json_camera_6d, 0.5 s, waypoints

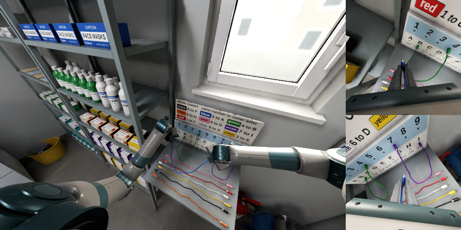R 247 273 723, 15 42 90, 42 80 -44, 12. L -8 184 839, 16 47 87, 98 -19 -7, 12. Base. Camera 1673, 0 -79 -62
{"right": {"position": [0.247, 0.273, 0.723], "rotation": [0.898, -0.437, 0.055, 0.415, 0.798, -0.438], "gripper": 0.012}, "left": {"position": [-0.008, 0.184, 0.839], "rotation": [-0.136, -0.861, 0.491, 0.978, -0.195, -0.071], "gripper": 0.012}, "base": [0.000, 0.000, 0.000]}

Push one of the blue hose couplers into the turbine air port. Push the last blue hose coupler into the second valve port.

{"right": {"position": [0.185, 0.173, 0.818], "rotation": [0.606, -0.734, 0.305, 0.795, 0.569, -0.212], "gripper": 0.000}, "left": {"position": [0.040, 0.122, 0.897], "rotation": [0.454, -0.815, 0.359, 0.889, 0.389, -0.241], "gripper": 0.000}, "base": [0.000, 0.000, 0.000]}
